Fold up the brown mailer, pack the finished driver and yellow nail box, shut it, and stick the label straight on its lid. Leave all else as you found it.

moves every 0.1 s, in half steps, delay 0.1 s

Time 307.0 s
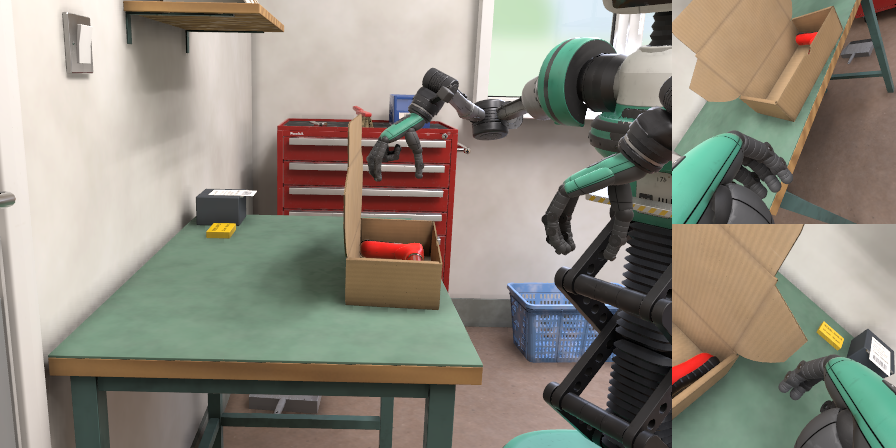C513 R538554611505600494401505489078t515500624i523593626m507593626r490540566l478539560e610531681 L592556460501600499576499435040t515481624i521426625m505426625r488425622l472423609e682538460

R438516572505506508500
R420516547503506507500
R405518526503504507500e458456500
R397518515503504507500
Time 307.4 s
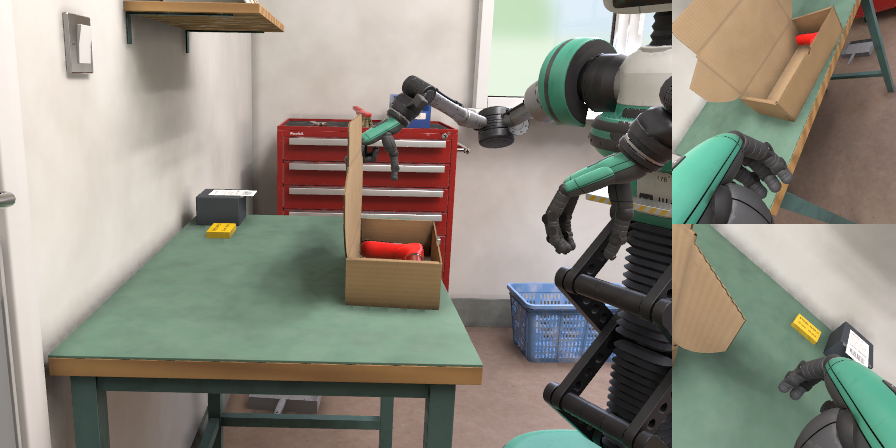C513 R522558622501600496400501492078t515500624i523593626m507593626r490540566l478539560e608529681 L592556460501600499576499435040t515481624i521426625m505426625r488425622l472423609e682537460

R397518512503504507500
R412514510503504507500
R432508508503504507500e457436490
R446506507501504505500e470484484
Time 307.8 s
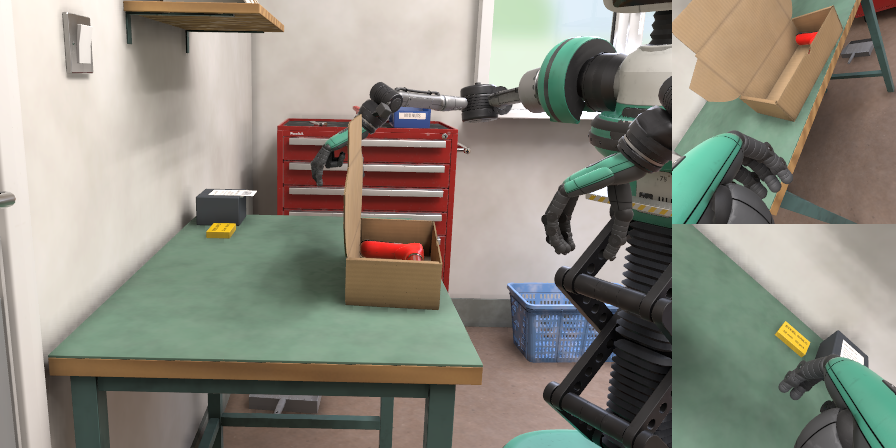C513 R504561623498600499400498494078t515500624i523593626m507594626r490540566l478539560e597514679 L592556460501600499576499435040t515481624i521426625m505426625r488425622l472423609e682537460

R450506505500504504500e478536475
R443508498500504504500e472568457
R424516487500504504500
R407520476501502505500
